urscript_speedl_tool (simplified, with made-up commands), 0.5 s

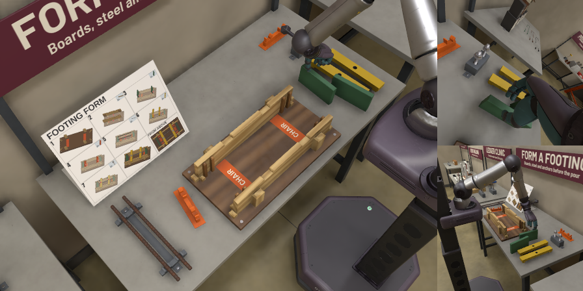R 329 1214 1081, 0 100 0, 75 0 66, 30, tips 15 24 124, 23 69 125, 7 69 125, -10 40 66, -22 39 59. Base. Camera 2154, -1 85 52, 100 1 0

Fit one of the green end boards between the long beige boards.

speedl(in_tool([-0.042, 0.001, -0.001, 0.00, 0.00, 0.03]), a=5)
rq_move(170)
set_thumb([0.000, 0.000, 0.000])
set_index([0.000, 0.000, 0.000])
set_middle([0.000, 0.002, 0.000])
set_ring([0.000, 0.000, 0.000])
set_little([0.000, 0.000, 0.000])
set_base([0.000, 0.000, 0.000])
